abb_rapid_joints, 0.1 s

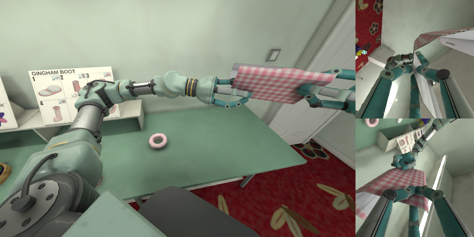R joints 73 45 -42 98 -57 72 98, 472 -89 505, -9 100 -4, -30 1 95, 0, tips 0 -6 145, 3 4 145, -10 2 146. L joints 89 53 -80 117 -32 18 -1, 486 26 448, 21 -98 0, 86 19 48, 11, tips 0 13 146, 12 -7 146, -11 -7 147. Torso joints 365. Base. Head 30 40. Camera 100 42 629, 66 38 -65, 50 -87 0
T_ROB_R: MoveAbsJ [73.5,45.2,-42.0,97.9,-56.9,71.5,97.9], vmax, fine, tool0;
T_ROB_R: g_MoveTo 0.0;
T_ROB_R: Set_thumb [0.0,-5.9,145.1];
T_ROB_R: Set_index [3.1,3.6,144.8];
T_ROB_R: Set_middle [-9.7,1.9,146.3];
T_ROB_L: MoveAbsJ [88.5,53.0,-79.9,117.0,-32.5,18.4,-1.5], vmax, fine, tool0;
T_ROB_L: g_MoveTo 10.7;
T_ROB_L: Set_thumb [0.0,13.2,146.4];
T_ROB_L: Set_index [11.9,-6.8,146.5];
T_ROB_L: Set_middle [-11.3,-6.7,146.6];
Set_torso [365.4];
Set_base [0.0,0.0,0.0];
Set_head [29.9,40.0];

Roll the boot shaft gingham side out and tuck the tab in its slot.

T_ROB_R: g_MoveTo 21.8;
T_ROB_R: Set_thumb [0.0,12.6,133.1];
T_ROB_R: Set_index [-19.3,-11.2,124.8];
T_ROB_R: Set_middle [18.5,-10.4,125.1];
T_ROB_L: MoveAbsJ [88.1,52.8,-79.2,116.7,-33.3,18.8,-3.1], vmax, fine, tool0;
T_ROB_L: g_MoveTo 2.5;
T_ROB_L: Set_thumb [0.0,9.6,146.4];
T_ROB_L: Set_index [7.8,-4.7,146.5];
T_ROB_L: Set_middle [-7.2,-3.7,146.6];
Set_base [0.1,0.0,0.0];
Set_head [29.8,40.1];
